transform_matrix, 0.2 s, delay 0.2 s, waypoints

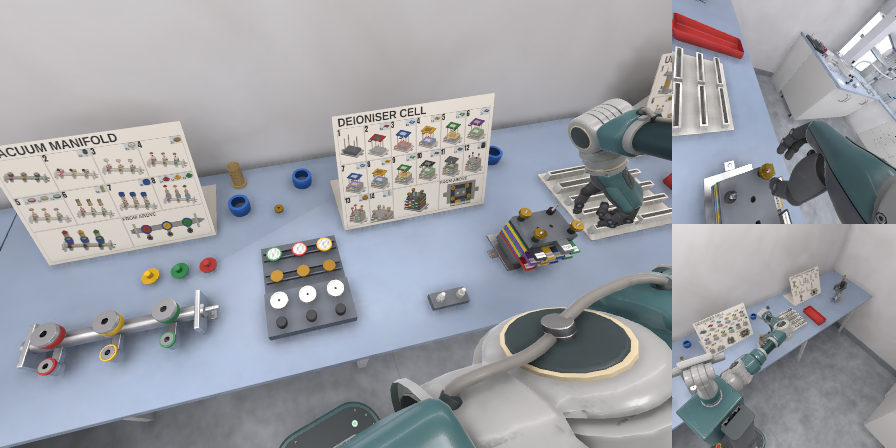R 222 -712 177, 0 0 -100, -86 -52 0, 34, tips 15 22 124, 24 71 125, 6 71 125, -10 41 66, -21 39 59. Base. Head -27 55. Camera 115 -40 714, 51 -25 -82, -45 -89 0
matrix: 0.516 -0.856 0.005 0.222 -0.856 -0.516 -0.002 -0.712 0.004 -0.003 -1.000 0.177; gripper: 0.034; thumb: 0.015 0.022 0.124; index: 0.024 0.071 0.125; middle: 0.006 0.071 0.125; ring: -0.010 0.041 0.066; little: -0.021 0.039 0.059
base: 0.000 0.000 0.000
head: -0.468 0.961

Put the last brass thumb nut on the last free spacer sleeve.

matrix: 0.553 -0.833 0.012 0.227 -0.833 -0.553 -0.004 -0.703 0.010 -0.008 -1.000 0.177; gripper: 0.035; index: 0.024 0.072 0.125; middle: 0.006 0.072 0.125; little: -0.021 0.039 0.058
head: -0.460 0.959
